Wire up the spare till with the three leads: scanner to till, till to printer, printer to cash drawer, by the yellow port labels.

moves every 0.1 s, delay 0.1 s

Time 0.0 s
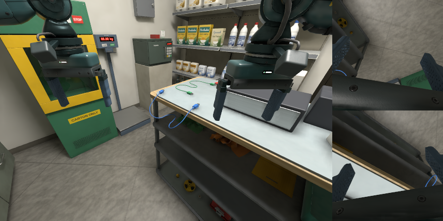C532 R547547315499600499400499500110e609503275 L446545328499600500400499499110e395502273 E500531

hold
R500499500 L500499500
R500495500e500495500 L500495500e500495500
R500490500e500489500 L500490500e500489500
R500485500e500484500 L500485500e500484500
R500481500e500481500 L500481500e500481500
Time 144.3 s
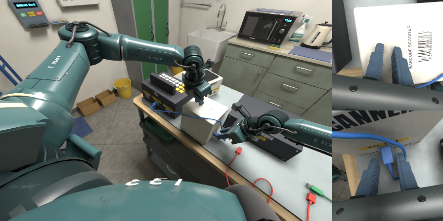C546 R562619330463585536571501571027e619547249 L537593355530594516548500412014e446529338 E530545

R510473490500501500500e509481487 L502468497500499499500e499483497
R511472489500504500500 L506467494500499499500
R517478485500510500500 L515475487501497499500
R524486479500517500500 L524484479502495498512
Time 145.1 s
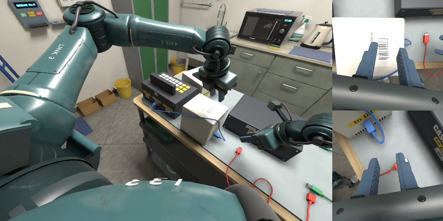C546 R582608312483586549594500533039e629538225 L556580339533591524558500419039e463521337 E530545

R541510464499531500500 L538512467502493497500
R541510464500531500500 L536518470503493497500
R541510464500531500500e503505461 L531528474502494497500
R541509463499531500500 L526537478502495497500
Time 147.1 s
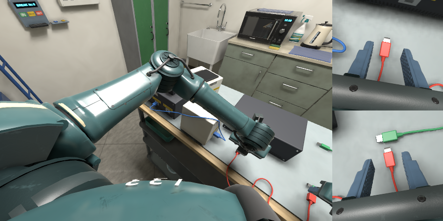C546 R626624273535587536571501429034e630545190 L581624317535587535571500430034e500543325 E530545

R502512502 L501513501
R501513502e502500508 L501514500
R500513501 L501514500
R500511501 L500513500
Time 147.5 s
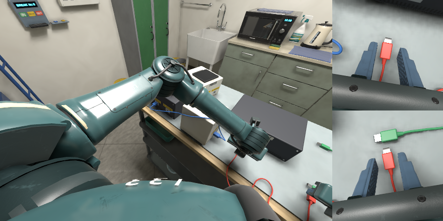C546 R626629274535587535571500430032e631546193 L582629318536586536571500430032e500547324 E530545

R500510500 L499509500
R500506500 L500505501
hold
hold
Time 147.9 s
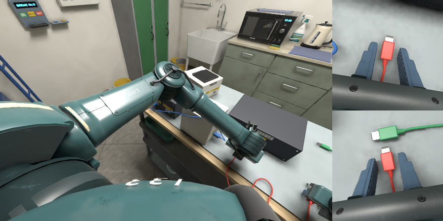C546 R626632274535587535571500430032e631547194 L582633318536586536571500429032e501549324 E530545

hold
R500500500500500500485 L500500500500499500485
hold
hold
hold
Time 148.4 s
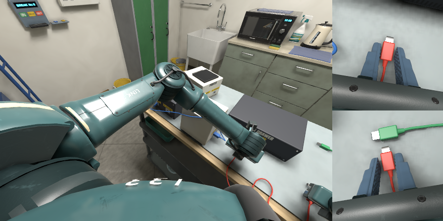C546 R626632274535587535571500430018e631547194 L582633318535586536572500430018e501549324 E530545

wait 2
R500501500 L500501500
R500503500 L500503500
R500506500 L500506500
R500507500 L500508500
R501506500 L500507500
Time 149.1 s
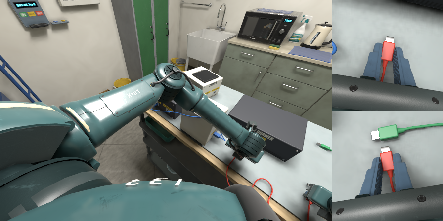C546 R626634274535587535571500430018e631548195 L582634318535586536572500430018e501550324 E530545

hold
hold
R501503500500500500491 L500504500499500500491
R501503500500500500491 L500504500499500500491
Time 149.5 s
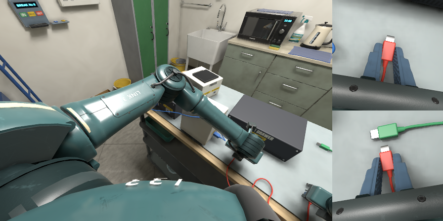C546 R626634274535587536571500430018e631548195 L582634318536586537572500430018e501550324 E530545

R501504500499500500491 L500504500499500501491
hold
hold
hold
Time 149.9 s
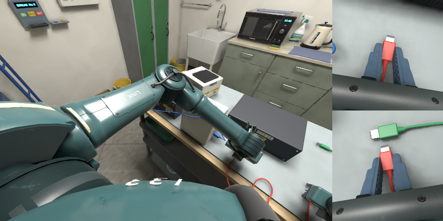C546 R626634274535587536571500430017e631548195 L582634318535586537572500430017e501550324 E530545

R501498500 L500497500
R501490500 L500489499
R501474501 L501472500
R499461500 L500459500e495472506
R500452499e497486483 L500449500e493465505
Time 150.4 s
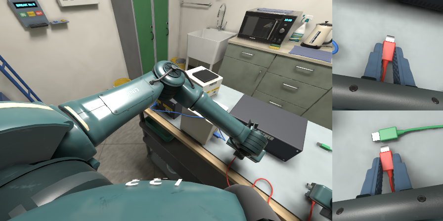C546 R626627274535587535571500430017e630545191 L582627318535586536572500430017e499544325 E530545

R500448499 L500445499e491464505
R500446500 L500444500500501500500e491468504
R500446500 L500445500e491468502
R500447500 L500445500
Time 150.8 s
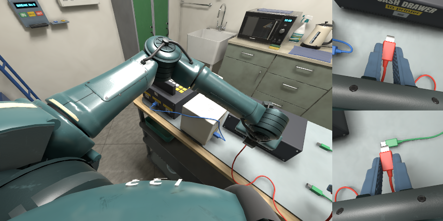C546 R626605274535587535571500430017e629540184 L582604318535586536571500430017e496530327 E530545

R500448500 L499445499
R499448501500499500500 L496447502500499500500
R496449503500496501500 L490451505
R492453509498490501500 L480457510499497501500
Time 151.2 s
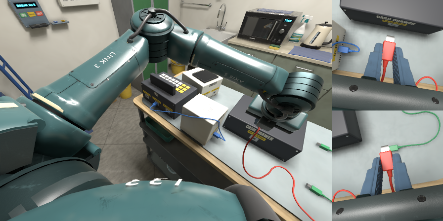C546 R626580275534587536573500432017e628537183 L580579319535587536572500430017e491518327 E530545

R487459514497484502500 L470464515498495503500
R482462520496478502500 L462469519496494503500
R480465522495473502500 L458472521496494503500
R478466523495471502500e503482525 L457472522496494503500
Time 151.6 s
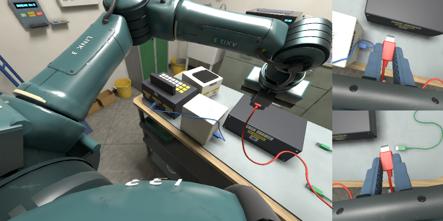C546 R620565281522589539588499452017e630532191 L567566325530589535576499435017e476512331 E530545

R478467523495472502500e501479528 L457473522496494503500e461487504
R478467522494472501500 L457473522497494504500
R478467522494471501500 L457472521497493504500
R479467521495471500500 L457473521496493503500
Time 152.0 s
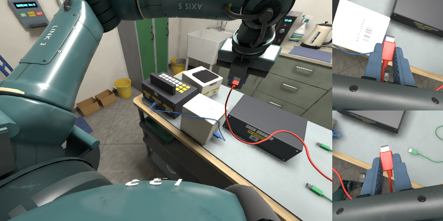C546 R609549291501593536600500498017e630523204 L547552335522592532583500444017e460507332 E530545

R479466521495471499500 L456472522496494503500
R479469520495473498500 L457473522496494503500
R481473520495474498500 L457472522496493502500
R486485515496479499500 L458474521496493502500
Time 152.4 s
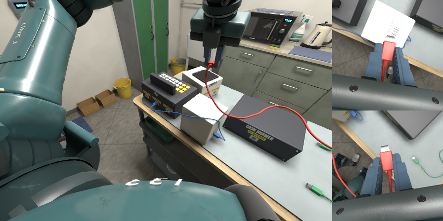C546 R601536300490596527593499538017e626515220 L528541344516595528588499452017e445506331 E530545

R490498511497485499500 L460477519496494503500
R495507506498492499500 L468488515497495502500
R498510502500497499500 L477500512498497501500
R500507500 L487508507499498501500
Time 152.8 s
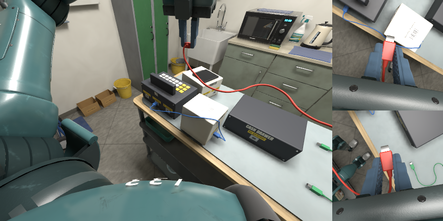C546 R598537303487597522586500551017e625515226 L515535351512596525591499458017e436507330 E530545

R501503500500500500500 L495510503
L500507500
hold
L500501500
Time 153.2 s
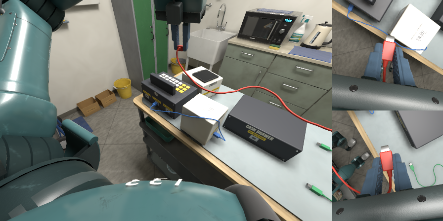C546 R598538303487597522586499551017e625515226 L513538352511596524591500459017e435509330 E530545

hold
B501500501
B505502510
B514506527
B523510545
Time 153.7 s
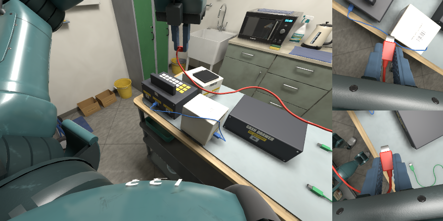C545 R598538303487596523586499551017e625515227 L513538352511596525591500459017e435509331 E530545

B530513557
B532514563
B531513561
B527511552
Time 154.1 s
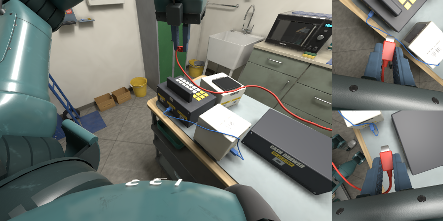C546 R598538303487597522586500551017e625515230 L512538352511596524591500459017e433509330 E530545

R500499498 B519508537
B509504518
hold
hold
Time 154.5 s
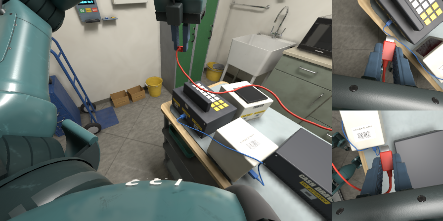C546 R598538303488597522586499551017e625515225 L513538352511596524591499459017e435509330 E530545

hold
hold
hold
hold
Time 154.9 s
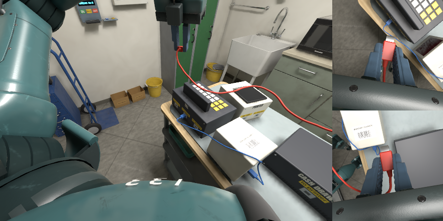C546 R598538303487597522586499551017e625515225 L513538352511596524591500459017e435509330 E530545

hold
hold
hold
hold
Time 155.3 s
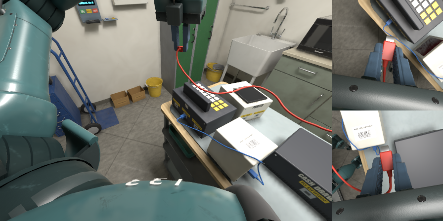C546 R598538303487597522586499551017e625515225 L513538352511596524591500459017e435509330 E530545

hold
hold
hold
hold
